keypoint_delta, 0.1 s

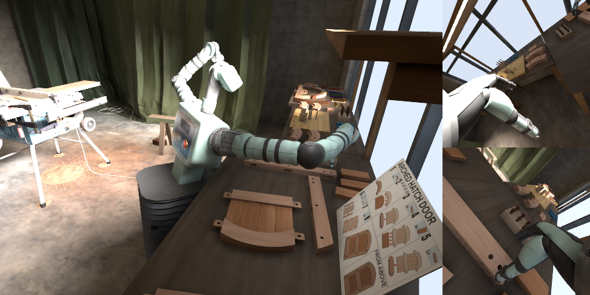R 517 565 1048, -2 100 -2, 17 3 98, 76, tips 12 -5 105, 17 83 105, 4 83 106. L 42 294 1611, 0 100 0, -99 0 -14, 81, tips 13 10 103, 18 -89 104, 3 -90 105. Base. Camera 641, 1 43 90, 100 -1 0

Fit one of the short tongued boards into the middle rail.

R562506500495501507511499495t500500500i500499500m500499500 L500500500500500500500500500 B500500500
